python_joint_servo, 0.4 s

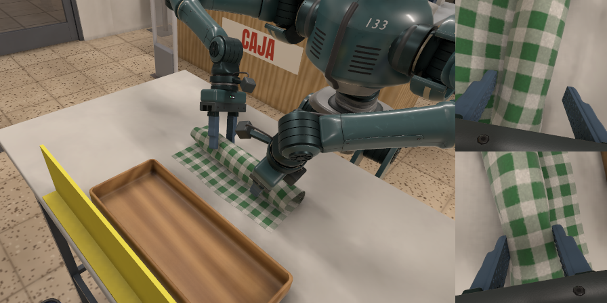R joints 97 44 -103 121 -107 54 -11, 447 -70 38, 34 38 -86, 93 0 37, 48. L joints 102 31 -112 87 -48 71 -43, 451 79 38, -31 -38 -87, -94 0 34, 77. Torso joints 319. Base. Camera 880 354 498, -57 -53 -62, -72 69 7
right.servo_j([1.693, 0.767, -1.803, 2.106, -1.872, 0.942, -0.191])
right.gripper.move(0.048)
left.servo_j([1.780, 0.545, -1.959, 1.511, -0.838, 1.235, -0.757])
left.gripper.move(0.077)
torso.move(0.319)
base.move(0.000, 0.000, 0.000)

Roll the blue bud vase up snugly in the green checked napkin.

right.servo_j([1.673, 0.681, -1.742, 1.813, -1.403, 1.067, -0.496])
right.gripper.move(0.038)
left.servo_j([1.886, 0.615, -2.028, 1.728, -1.055, 0.977, -0.669])
torso.move(0.320)
